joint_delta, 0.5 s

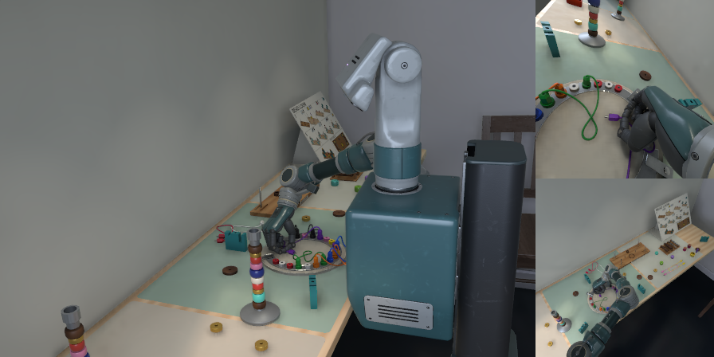R joints 89 79 -115 67 144 -73 -81, 423 -464 3, -24 17 -96, 55 84 1, 0, tips 18 39 106, 19 50 107, 6 44 72, -10 40 64, -21 40 58. Torso joints 624. Base. Camera -61 842 699, 35 -88 -32, -93 -35 -6

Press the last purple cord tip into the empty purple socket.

R499500500500500500499500t504525481i506478479m500500494r500500495l501501496 B500500500
